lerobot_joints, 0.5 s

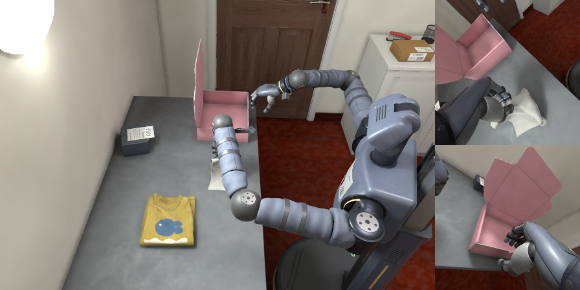R joints 91 70 -70 122 65 -78 52, 524 -287 965, 17 0 -98, 98 1 17, 39, tips 15 20 124, 21 74 125, 4 74 125, -13 75 122, -28 76 109. L joints 95 14 -83 72 96 -81 -13, 568 -3 897, -10 30 -95, -30 90 32, 0, tips 17 -42 123, 22 -56 126, 4 -53 125, -13 -49 122, -28 -50 110. Torso joints 534. Base. Camera 255 853 1879, 27 -66 -70, -92 -39 1
{"right_j1.pos": 91.2, "right_j2.pos": 70.5, "right_j3.pos": -70.3, "right_j4.pos": 122.4, "right_j5.pos": 65.1, "right_j6.pos": -77.6, "right_j7.pos": 51.6, "right_grip.pos": 41, "right_thumb_x.pos": 14.6, "right_thumb_y.pos": 19.6, "right_thumb_z.pos": 124.3, "right_index_x.pos": 21.2, "right_index_y.pos": 73.9, "right_index_z.pos": 125.1, "right_middle_x.pos": 3.7, "right_middle_y.pos": 74.0, "right_middle_z.pos": 125.3, "right_ring_x.pos": -12.6, "right_ring_y.pos": 74.8, "right_ring_z.pos": 121.5, "right_little_x.pos": -28.0, "right_little_y.pos": 76.3, "right_little_z.pos": 109.4, "left_j1.pos": 95.1, "left_j2.pos": 14.4, "left_j3.pos": -83.1, "left_j4.pos": 72.5, "left_j5.pos": 96.3, "left_j6.pos": -81.0, "left_j7.pos": -12.9, "left_grip.pos": 0, "left_thumb_x.pos": 16.7, "left_thumb_y.pos": -41.7, "left_thumb_z.pos": 122.9, "left_index_x.pos": 21.7, "left_index_y.pos": -55.5, "left_index_z.pos": 125.6, "left_middle_x.pos": 3.8, "left_middle_y.pos": -53.0, "left_middle_z.pos": 124.7, "left_ring_x.pos": -12.8, "left_ring_y.pos": -48.9, "left_ring_z.pos": 121.8, "left_little_x.pos": -27.9, "left_little_y.pos": -50.3, "left_little_z.pos": 109.5, "t1.pos": 533.5, "forward.pos": 0.0, "left.pos": 0.0, "turn_left.pos": 0.0}

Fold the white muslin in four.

{"right_j1.pos": 91.2, "right_j2.pos": 70.5, "right_j3.pos": -70.3, "right_j4.pos": 122.4, "right_j5.pos": 65.1, "right_j6.pos": -77.5, "right_j7.pos": 51.6, "right_grip.pos": 41, "right_thumb_x.pos": 14.7, "right_thumb_y.pos": 19.6, "right_thumb_z.pos": 124.4, "right_index_x.pos": 21.1, "right_index_y.pos": 73.0, "right_index_z.pos": 125.1, "right_middle_x.pos": 3.7, "right_middle_y.pos": 73.2, "right_middle_z.pos": 125.3, "right_ring_x.pos": -12.6, "right_ring_y.pos": 74.7, "right_ring_z.pos": 121.5, "right_little_x.pos": -28.0, "right_little_y.pos": 76.5, "right_little_z.pos": 109.4, "left_j1.pos": 93.7, "left_j2.pos": 10.3, "left_j3.pos": -84.1, "left_j4.pos": 67.9, "left_j5.pos": 95.1, "left_j6.pos": -80.3, "left_j7.pos": -13.6, "left_grip.pos": 0, "left_thumb_x.pos": 17.0, "left_thumb_y.pos": -55.8, "left_thumb_z.pos": 117.4, "left_index_x.pos": 20.3, "left_index_y.pos": -43.5, "left_index_z.pos": 120.9, "left_middle_x.pos": 4.2, "left_middle_y.pos": -49.5, "left_middle_z.pos": 122.8, "left_ring_x.pos": -12.8, "left_ring_y.pos": -49.8, "left_ring_z.pos": 121.8, "left_little_x.pos": -27.8, "left_little_y.pos": -51.1, "left_little_z.pos": 109.5, "t1.pos": 533.5, "forward.pos": 0.0, "left.pos": 0.0, "turn_left.pos": 0.0}
